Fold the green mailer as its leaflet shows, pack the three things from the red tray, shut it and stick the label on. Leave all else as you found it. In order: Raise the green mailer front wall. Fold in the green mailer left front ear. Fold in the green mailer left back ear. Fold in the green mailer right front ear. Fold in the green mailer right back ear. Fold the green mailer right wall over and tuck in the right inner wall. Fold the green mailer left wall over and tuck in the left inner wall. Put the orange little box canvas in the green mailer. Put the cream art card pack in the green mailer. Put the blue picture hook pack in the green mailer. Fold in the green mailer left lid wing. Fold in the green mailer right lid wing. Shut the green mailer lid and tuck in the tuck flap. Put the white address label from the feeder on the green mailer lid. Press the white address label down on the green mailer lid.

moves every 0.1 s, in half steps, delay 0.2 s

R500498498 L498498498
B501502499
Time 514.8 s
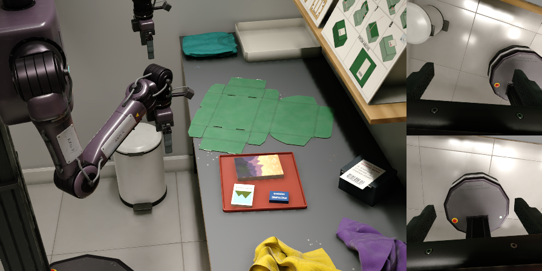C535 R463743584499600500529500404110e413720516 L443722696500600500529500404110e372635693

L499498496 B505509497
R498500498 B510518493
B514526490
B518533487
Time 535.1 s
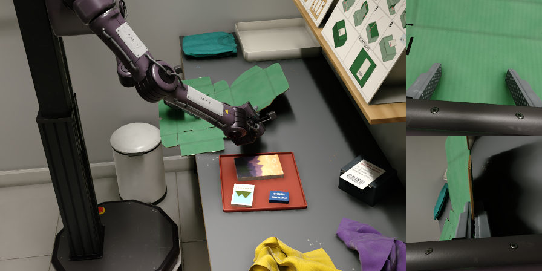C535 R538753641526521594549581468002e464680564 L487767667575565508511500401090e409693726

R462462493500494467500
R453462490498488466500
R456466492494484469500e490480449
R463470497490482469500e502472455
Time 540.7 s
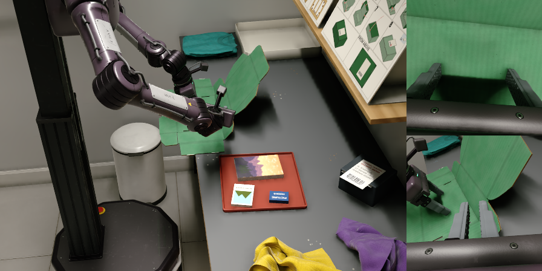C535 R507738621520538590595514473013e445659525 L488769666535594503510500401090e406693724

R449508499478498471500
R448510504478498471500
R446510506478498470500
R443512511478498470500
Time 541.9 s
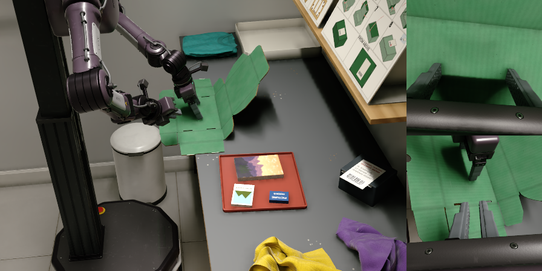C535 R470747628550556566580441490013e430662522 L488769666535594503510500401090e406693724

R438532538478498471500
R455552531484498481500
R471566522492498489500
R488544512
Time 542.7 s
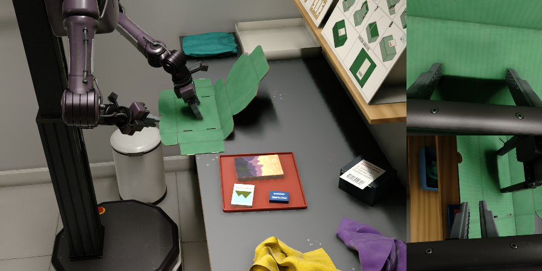C535 R452761639563553557561421505013e418682540 L488769666535594503510500401090e406693724

hold
R502504502
hold
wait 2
R500506500498500500523
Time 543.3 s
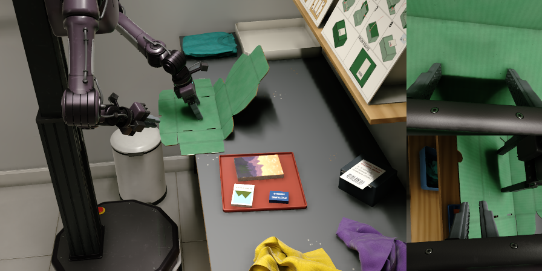C535 R452762639563553557562421505013e418682540 L488769666535594503510500401090e406693724

R502512502
R503512504
R502512502
R502514502
R505514503
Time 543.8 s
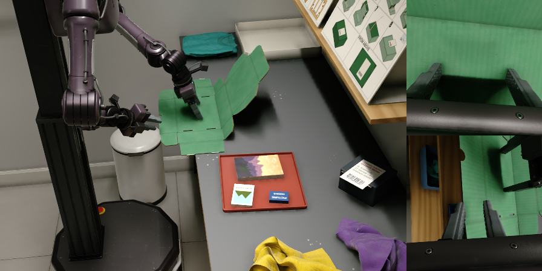C535 R453764640563554556562421506032e418683541 L488769666535594503510500401090e406693724

R517518515
R527524525
R528518527
R524504522500500502500
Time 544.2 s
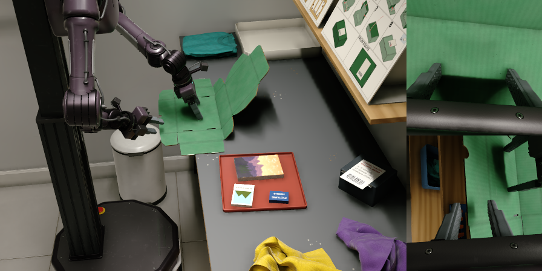C535 R455767641563554556562421506036e418685543 L488769666535594503510500401090e406693724

R515490514499500514500
R507478505497500527500e529480472
R509476502496502533500
R509480502496502533500
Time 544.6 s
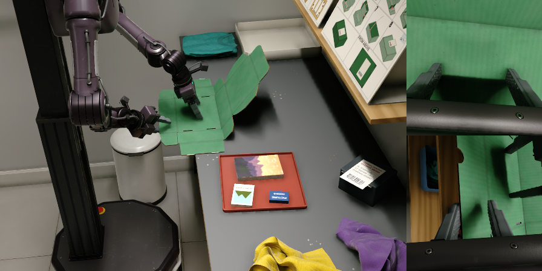C535 R459769645560557556565424506037e421686545 L488769666535594503510500401090e407693724

R511480504498500533500
R515480503498500533500
R517482505498500533500
R519484505498500533500
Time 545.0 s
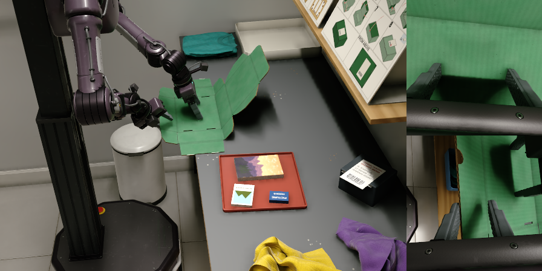C535 R460765645544572554582444508037e427681539 L488769666535594503510500401090e407693724

R521484506498500533500
R523486506496500531500
R523488506496502531500
R525492505496502533500
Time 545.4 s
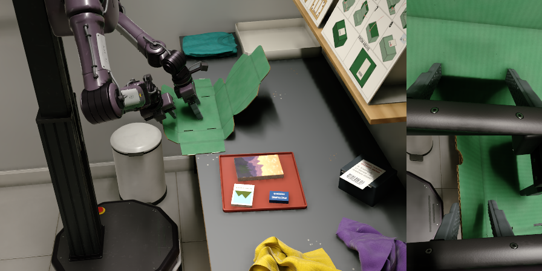C535 R462762646523581553594467509037e433678537 L488769666536593504510500401090e407693724

R525494505498502533500
R525496503497502529500
R518498501497500519500
hold
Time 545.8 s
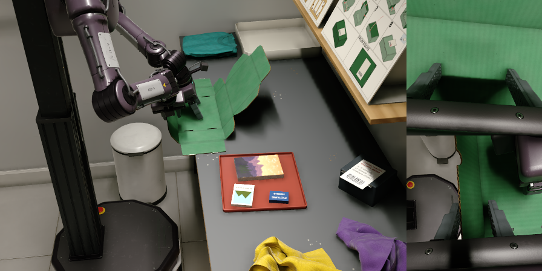C535 R466760646502586551599492509038e441679541 L488769666536593504510500401090e407693724

hold
hold
R508502500500502498463
hold
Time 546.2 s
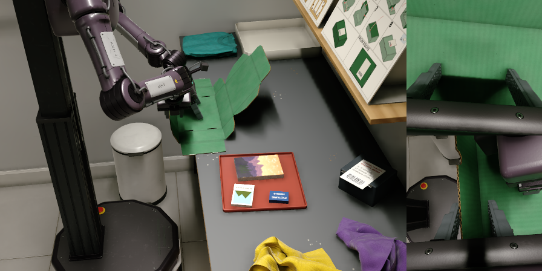C535 R467760646494586550600501510037e444680543 L488769666535593503510500401090e407693724

hold
hold
hold
hold
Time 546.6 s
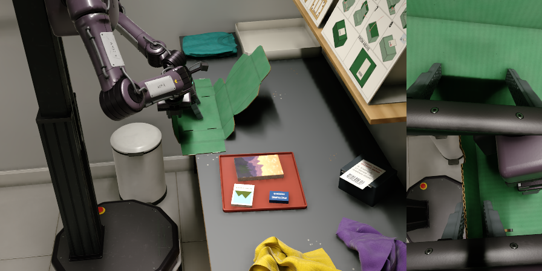C535 R468760646494586550600501509018e444680543 L488769666535593504510500401090e407693724

R494502499
hold
hold
R496502499498498502500
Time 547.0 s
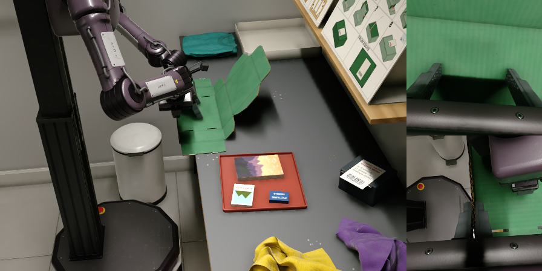C535 R469760646496586551600499509003e444680543 L488769666535594503510500401090e406693724

R498502498
hold
hold
L488476510500502502460
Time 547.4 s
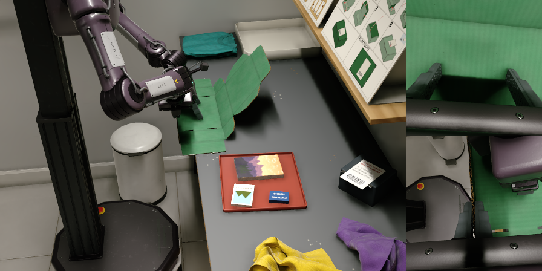C535 R469760646496586551600499509003e444680543 L488769666535594503510500401090e407693724

L483438519500502502460
L485418537500502500460
L476426557
L468440567499504496460
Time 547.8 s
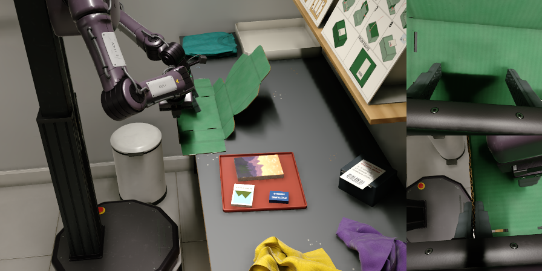C535 R469760646495586551600500510003e444680543 L486760669534594503509500400086e404692727

L462454570500508492460e427456546
L449478564499514484460
L435500557498522476460
L428508552497526474460
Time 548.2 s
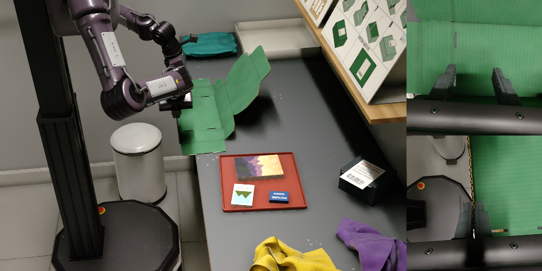C535 R469760646496586550600499510003e444680543 L479749684539592501504499400050e390684736

L426508550499526472468
L428510548499524472500
L433514545499524474500
L452538535498520480500
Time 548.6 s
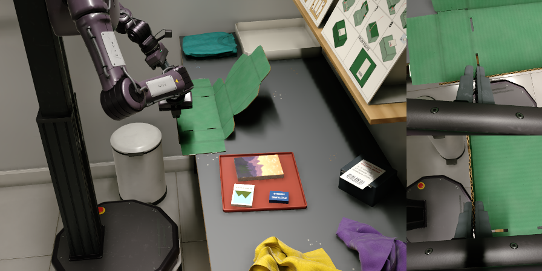C535 R469760646495586550600500510003e444680543 L464750696555583490485498401000e382661756

L480560524497512486500
L525544514497506496500
L562514503495502507500
L579502489491502518500
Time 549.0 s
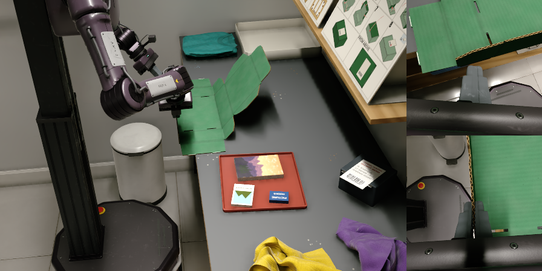C535 R469760646495586550600500510003e444680543 L456760703564575481472499404000e381653760

L574502474488502525500
L561502454491502526500
L543504437493504526500
L523504428495504529500
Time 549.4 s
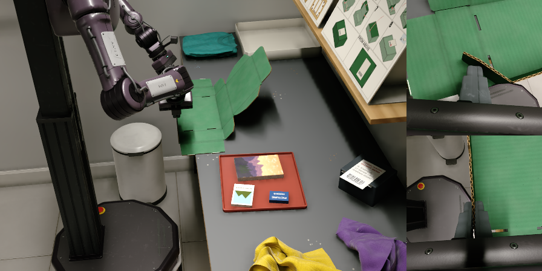C535 R469760647496586550600500508003e444680543 L473761700553581475472489405000e388659760

L503504428498506533500
L481502430500508535500
L466500439502508532500
L473498464502506520500
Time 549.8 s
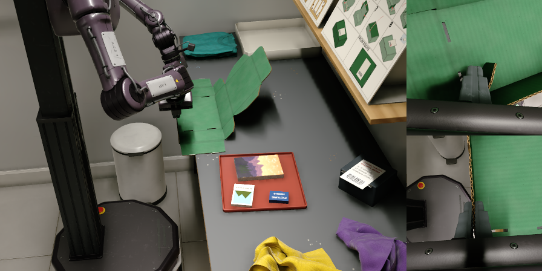C535 R469760646495586550600500509003e444680543 L476762685532590471472480406000e396673753

L491500494
L514500532
L529498566e517478525
L516494585
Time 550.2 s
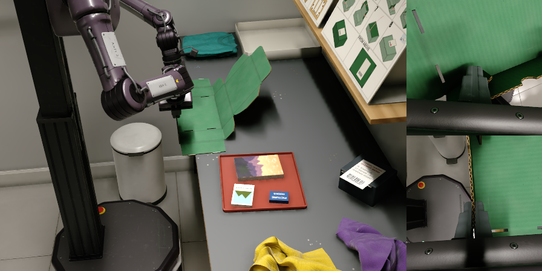C535 R469760646495586550600500510003e444680543 L473762679519594472472478407000e401679747

L502490587500498500500
L522484573498484502500
L557476556499468504500
L576474549499462504500
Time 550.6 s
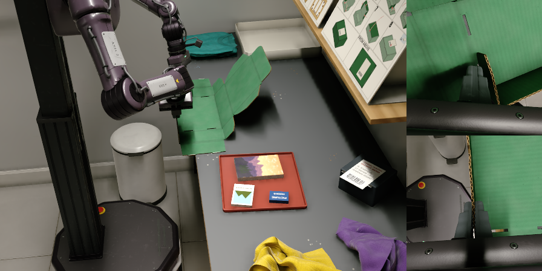C535 R469760646495586550600500510003e444680543 L477761697520594472474477406000e402672754

L580476548499464506500
L586480545499470504500
L593486538498476502500
L594498525500486502500
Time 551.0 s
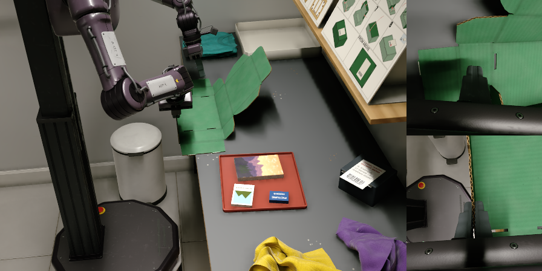C535 R469760646495586550600500509003e444680543 L494755709523594476501476403000e409673753

L588510512
L558530497
L524546485
L504552479
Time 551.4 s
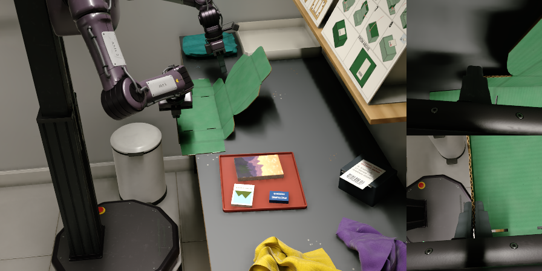C535 R469760646495586550600500510003e444680543 L515756713524595478510475404000e424678747

L494546479
L466510490
L437472500
L424456488
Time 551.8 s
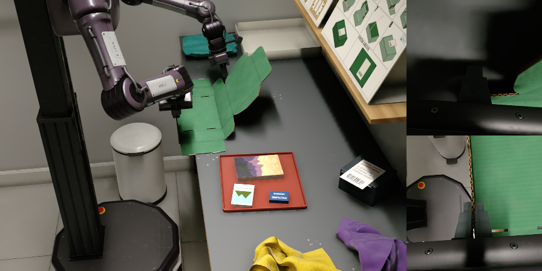C535 R469760646495586550600500510003e444680543 L515767709524595478510475404000e428681742

L430456464
L448464439
L467476421
L494494412
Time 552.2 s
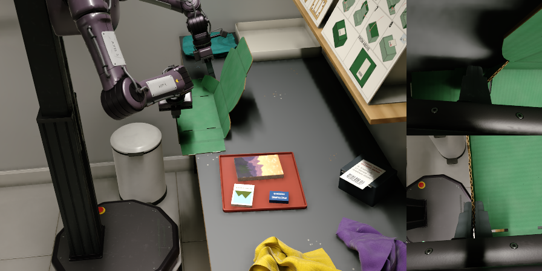C535 R469760646495586550599500510003e444680543 L500758705524595479510476403000e415679748

L519512415
L542530429
L551540448
L532526474
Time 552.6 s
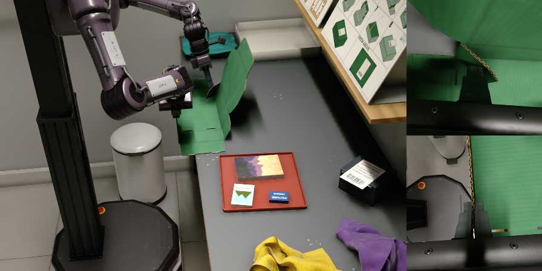C535 R469760646495587550600500509003e444680543 L501758687524595479510476403000e417684741

L505504495
L478482514
L460466528e472484536
L457466543
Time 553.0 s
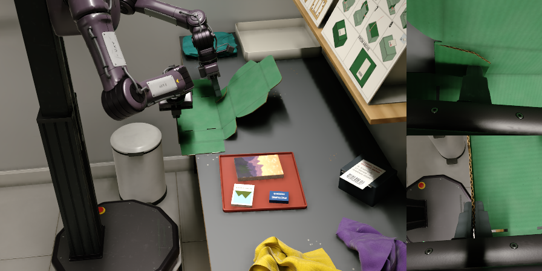C535 R469760646495587550600500509003e444680543 L506762682524595478509476403000e423687735

L463476552
L477488561
L487490561
L491466538504500501500
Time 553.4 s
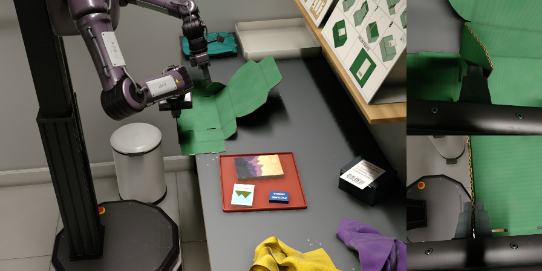C535 R469760646495587550600500509003e444680543 L498756692524595478510475404000e416682743

L492444510511500502500
L496448489519500503500
L502462477525500501500
L507470470527500501500e564514472
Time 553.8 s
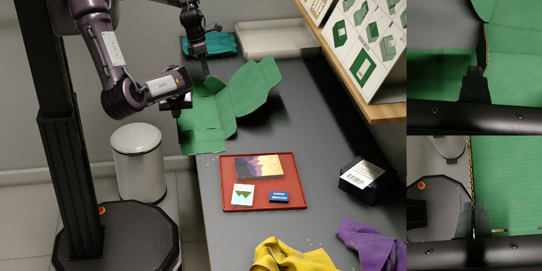C535 R469760646495587550600500509003e444680543 L496748699523596484510481402000e414678749

L507474472525500501500e574506472
L505484483516500501500e551502480
Le521502490
hold
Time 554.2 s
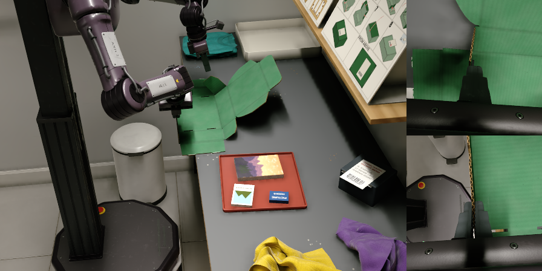C535 R469760646495587550600500510003e444680543 L498742693523597501510499400000e426680743

L498498502
L500498500500500500536
L502500498498500502500e520486507
L502502500499498506500e536474516
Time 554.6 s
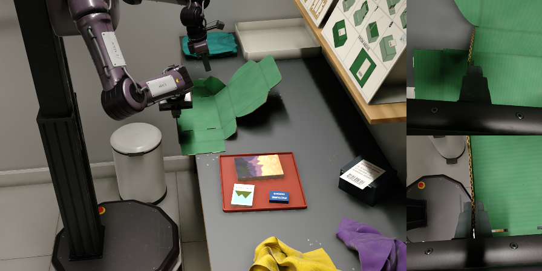C535 R469760646495587550600500510003e444680543 L498742693522597503510500400000e429681742

L502502502500498508500e541470515
L502506500498500509500e537474511
L504528501499500506500e525478512
L509552502e511490504
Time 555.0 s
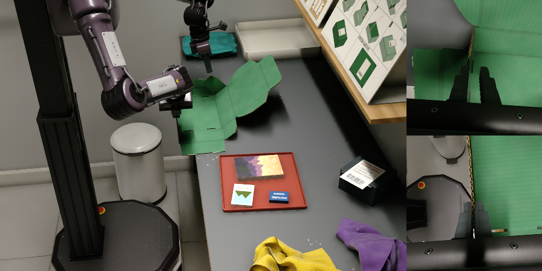C535 R469760646495587550600500510003e444680543 L498742693518598502511500401022e434676745

L509562502e499502496
L506558499
L504534499
L500510500
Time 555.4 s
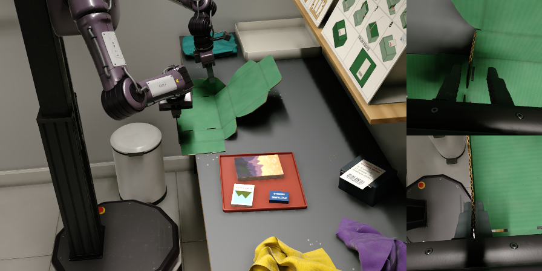C535 R469760646495587550600500510003e444680543 L500754694516599502511501401036e437674746

hold
hold
L500498498
hold
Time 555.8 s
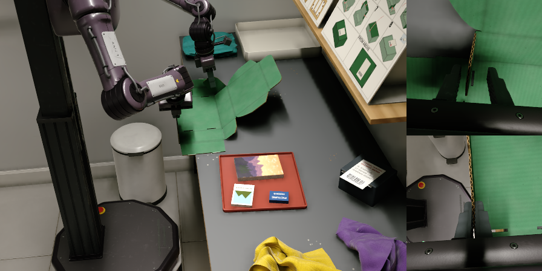C535 R469760646495587550600500510003e444680543 L501757694516599502511500401036e437675745

L500498498500500498464
hold
L498500500500500500500
hold
hold
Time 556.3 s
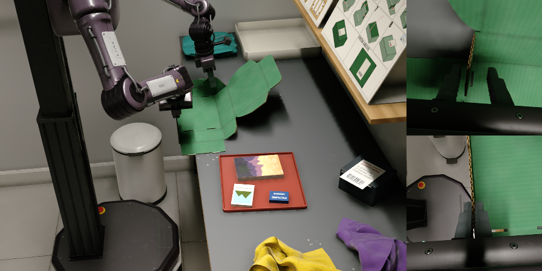C535 R469760646495587550600500510003e444680543 L501757693517599502511500401036e436675745

hold
L498498498
hold
L495498495501500494500
